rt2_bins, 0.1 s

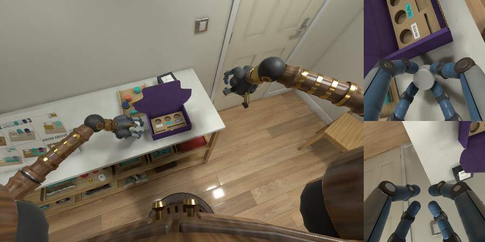R 659 -294 316, 54 14 -83, 61 61 51, 30, tips 0 -25 179, 24 0 179, 0 24 179, -25 0 179. L 586 222 70, 32 -47 -82, -82 -57 1, 37, tips 0 29 178, 29 0 178, 0 -28 177, -29 0 179. Base. Camera 104 -5 920, 52 -4 -85, -8 -100 0

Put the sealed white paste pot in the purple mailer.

0 125 145 121 137 131 139 206 128 125 128 131 128 128 128 131 128 125 128 128 128 128 132 119 120 121 227 128 128 128 128 128 128 128 128 128 128 128 128 128 128 128
